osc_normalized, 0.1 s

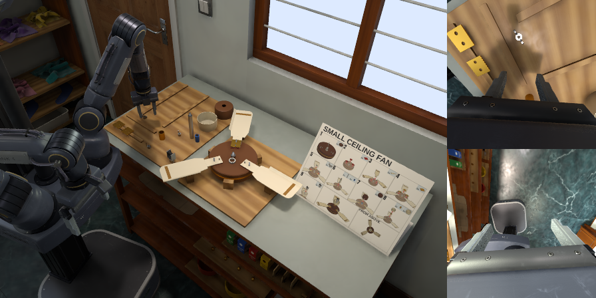R 395 -206 400, 0 0 -100, 0 -100 0, 110. L 77 518 87, 0 0 -100, 73 68 0, 54. Base. Camera 948 -627 1201, -29 66 -69, 92 39 -1

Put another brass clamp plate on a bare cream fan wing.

[-0.002, -0.001, 0.001, 0.000, 0.000, 0.000, -1.00, -0.075, -0.090, -0.012, 0.003, 0.001, 0.167, 0.01, 0.000, 0.000, 0.000]
